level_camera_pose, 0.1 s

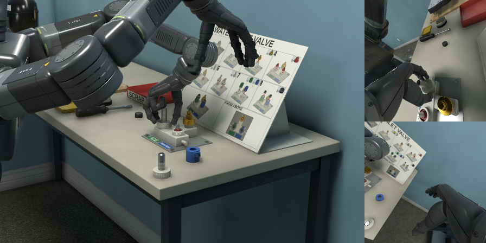R 84 282 1260, 0 100 0, 85 0 52, 96, tips 15 -12 123, 21 106 124, 4 106 125, -13 107 122, -28 104 102. L -43 510 1580, 0 100 0, 93 0 -37, 38, tips 14 -20 124, 25 -73 126, 6 -74 126, -10 -43 56, -22 -42 51. Camera 564, 0 31 95, 100 -1 0
R521570565500600500585500552096t500500500i500500500m500500500r500500500l500500500 L489628645500600500593500463038t500500500i500500500m500500500r500500500l500500500

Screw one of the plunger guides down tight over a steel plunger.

L489626645500600500600500507048t500506500i499495500m500495500r500501503l500501502
